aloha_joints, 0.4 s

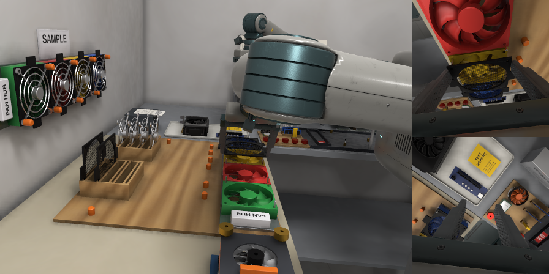R joints 103 76 -80 115 -77 109 -78, 464 -461 175, 0 0 -100, -87 -50 0, 56. L joints 98 22 -98 118 -89 49 7, 481 -108 75, 0 -54 -84, 100 0 0, 119. Torso joints 547. Base. Camera 555 777 385, 4 -95 -30, -100 -7 6
[1.718, 0.382, -1.710, 2.061, -1.562, 0.864, 0.128, 0.93, 1.803, 1.321, -1.398, 2.005, -1.344, 1.898, -1.367, 0.44, 0.547, 0.000, 0.000, 0.000]

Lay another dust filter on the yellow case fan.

[1.703, 0.373, -1.721, 2.052, -1.571, 0.863, 0.117, 0.85, 1.803, 1.321, -1.398, 2.005, -1.344, 1.898, -1.367, 0.44, 0.547, 0.000, 0.000, 0.000]
